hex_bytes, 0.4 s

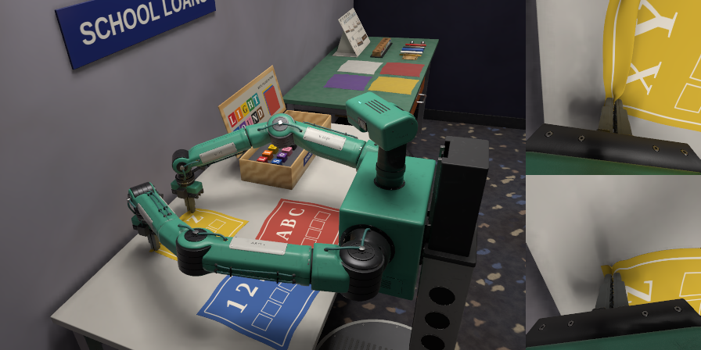R -338 947 1350, 0 100 0, 91 0 -41, 3. L -432 947 1144, 0 100 0, 91 0 -41, 3. Base. Camera 961, -4 52 86, 100 7 0

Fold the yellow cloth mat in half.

7F590E6AD800800800F837F19056B37FE7ED803FFE800800800
